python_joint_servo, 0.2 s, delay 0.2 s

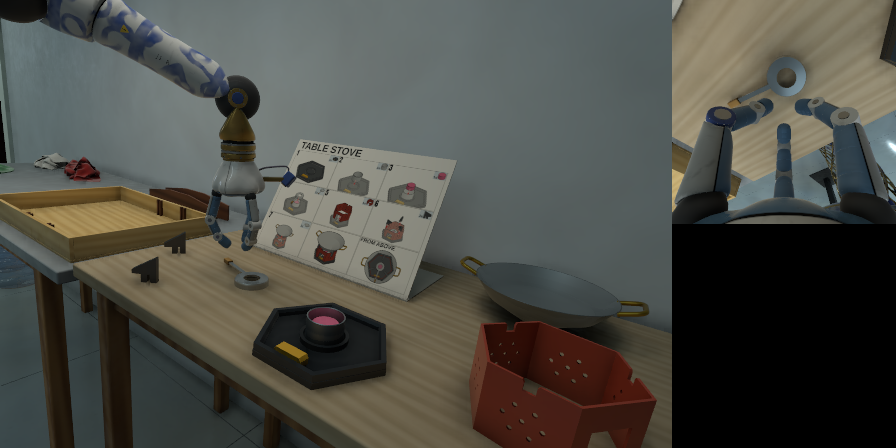R joints -2 58 -51 80 48 62 120, 563 -257 87, 4 -3 -100, -100 -8 -4, 29, tips 0 -23 147, 19 12 146, -20 11 147. Torso joints 535. Base. Camera -41 -653 312, 92 32 -24, 35 -93 10
arm.servo_j([-0.043, 1.010, -0.888, 1.388, 0.829, 1.076, 2.097])
arm.gripper.move(0.029)
arm.move_thumb(0.000, -0.023, 0.147)
arm.move_index(0.019, 0.012, 0.146)
arm.move_middle(-0.020, 0.011, 0.147)
torso.move(0.535)
base.move(0.000, 0.000, 0.000)

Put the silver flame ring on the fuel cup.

arm.servo_j([-0.003, 1.122, -0.879, 1.220, 0.849, 1.161, 2.238])
arm.gripper.move(0.030)
arm.move_index(0.020, 0.012, 0.146)
arm.move_middle(-0.020, 0.012, 0.147)
